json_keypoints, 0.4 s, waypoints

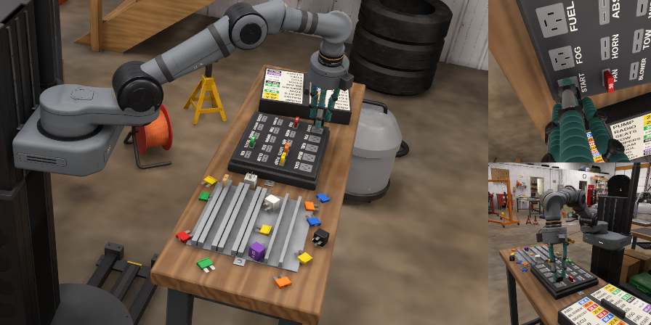R 673 273 79, 4 21 -98, -93 -35 -11, 33. Base. Camera 499 -1274 927, -1 83 -55, 99 8 11
{"arm": {"points": [667.9, 248.4, 196.5, 697.3, 282.4, 82.1, 648.3, 264.1, 76.2]}, "base": [0.0, 0.0, 0.000]}

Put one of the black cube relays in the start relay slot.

{"arm": {"points": [666.1, 234.6, 189.1, 692.5, 278.4, 78.3, 651.2, 264.0, 71.6]}, "base": [0.0, 0.0, -0.001]}
